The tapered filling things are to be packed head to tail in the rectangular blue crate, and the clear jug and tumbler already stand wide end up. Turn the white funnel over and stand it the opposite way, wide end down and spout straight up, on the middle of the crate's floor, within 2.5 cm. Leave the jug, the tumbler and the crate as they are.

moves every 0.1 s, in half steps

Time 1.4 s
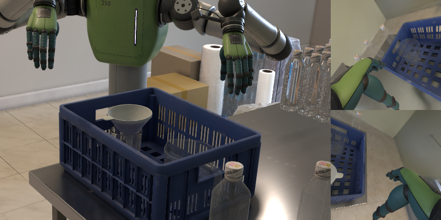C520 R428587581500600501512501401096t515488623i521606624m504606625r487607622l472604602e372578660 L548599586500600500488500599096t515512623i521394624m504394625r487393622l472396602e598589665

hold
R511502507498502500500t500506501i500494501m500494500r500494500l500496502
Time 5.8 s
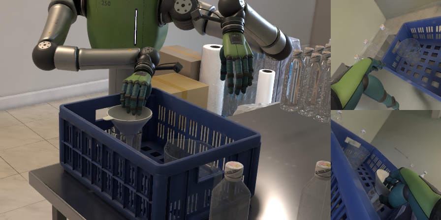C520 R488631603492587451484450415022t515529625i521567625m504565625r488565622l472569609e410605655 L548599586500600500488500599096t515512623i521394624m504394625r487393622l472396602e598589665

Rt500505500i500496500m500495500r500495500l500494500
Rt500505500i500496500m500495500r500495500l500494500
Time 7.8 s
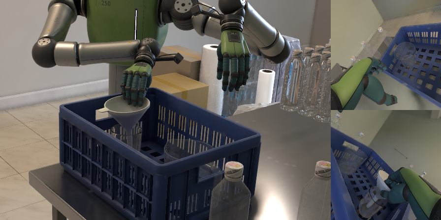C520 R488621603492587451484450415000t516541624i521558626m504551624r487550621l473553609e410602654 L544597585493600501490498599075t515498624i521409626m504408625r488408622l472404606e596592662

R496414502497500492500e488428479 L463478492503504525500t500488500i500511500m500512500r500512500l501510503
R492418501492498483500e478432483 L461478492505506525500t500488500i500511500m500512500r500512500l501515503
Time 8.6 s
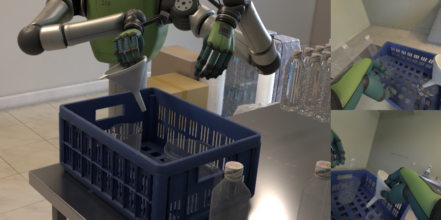C520 R485593604524575438467446422000t516541624i521558626m505551624r487550622l473553609e399593652 L526588582457590508500491600036t515479624i521428625m504428625r488427622l473425609e587599653

R486468502485496468500e466520512 L470488495505506525500t500499500i500499500m499500500
R484472500483496468500e466520514 L468488496503506525500i500498501m500499500
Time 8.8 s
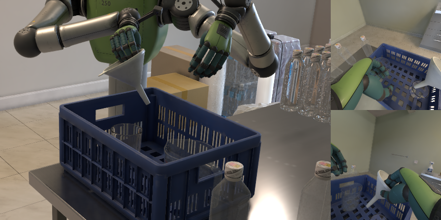C520 R484589604533568435462446425000t516541624i521558626m505551624r487550622l473553609e395595654 L523587582449585511503489599029t515474623i521431625m504429625r488427622l473425609e585601652

R482474502484496466500t498518493i499488495r501498499e468526517 L468488496503506525500
R482476502486496466500e470532519 L472490497503506525500
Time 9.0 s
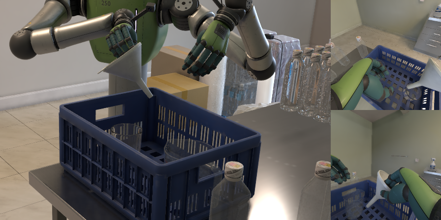C520 R482586604542559431456447427000t516541624i521558625m505551624r488550622l473553609e391598656 L519585582442580513507488599034t515477624i521428626m504428625r488427622l473425609e583603651

R482480500485496468500e471532521 L474492497503504525500
R482484500485496468500e473534521 L474492499503504525500
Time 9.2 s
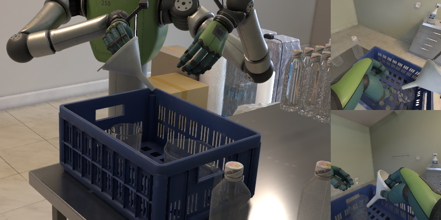C520 R481583604550550429451449429000t516541624i521558625m505551624r488550622l473553609e388601658 L516584581435574515509488599035t515478624i521428626m504428625r488427622l473425609e581605650

R480486502485496468500e475536523 L474494499503506527500
R478490502485496468500e475538525 L476494499505506525500
